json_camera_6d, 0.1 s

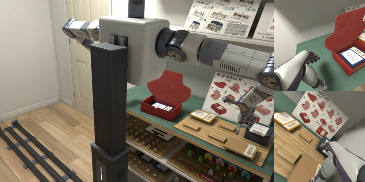R 548 194 1122, -3 91 41, 64 -29 71, 96, tips 15 -17 120, 21 111 121, 4 112 122, -13 112 119, -28 109 99. L -50 -47 1557, 29 95 11, -66 28 -70, 83, tips 15 2 124, 21 -96 126, 4 -96 126, -13 -97 121, -27 -94 107. Base. Camera 1590, 4 -92 -40
{"right": {"position": [0.548, 0.194, 1.122], "rotation": [-0.766, -0.282, 0.578, 0.643, -0.293, 0.708], "gripper": 0.096, "thumb": [0.015, -0.017, 0.120], "index": [0.021, 0.111, 0.121], "middle": [0.004, 0.112, 0.122], "ring": [-0.013, 0.112, 0.119], "little": [-0.028, 0.109, 0.099]}, "left": {"position": [-0.050, -0.047, 1.557], "rotation": [0.695, -0.126, -0.708, -0.660, 0.280, -0.697], "gripper": 0.083, "thumb": [0.015, 0.002, 0.124], "index": [0.021, -0.096, 0.126], "middle": [0.004, -0.096, 0.126], "ring": [-0.013, -0.097, 0.121], "little": [-0.027, -0.094, 0.107]}, "base": [0.000, 0.000, 0.000]}

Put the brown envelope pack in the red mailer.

{"right": {"position": [0.580, 0.211, 1.084], "rotation": [-0.754, -0.286, 0.591, 0.656, -0.287, 0.698], "gripper": 0.096, "thumb": [0.015, -0.018, 0.119], "index": [0.021, 0.111, 0.121], "middle": [0.004, 0.112, 0.122], "ring": [-0.013, 0.112, 0.119], "little": [-0.029, 0.111, 0.097]}, "left": {"position": [-0.050, -0.047, 1.557], "rotation": [0.695, -0.125, -0.708, -0.660, 0.280, -0.697], "gripper": 0.083, "thumb": [0.015, 0.002, 0.125], "index": [0.021, -0.096, 0.125], "middle": [0.004, -0.096, 0.126], "ring": [-0.013, -0.096, 0.122], "little": [-0.027, -0.094, 0.107]}, "base": [0.000, 0.000, 0.000]}
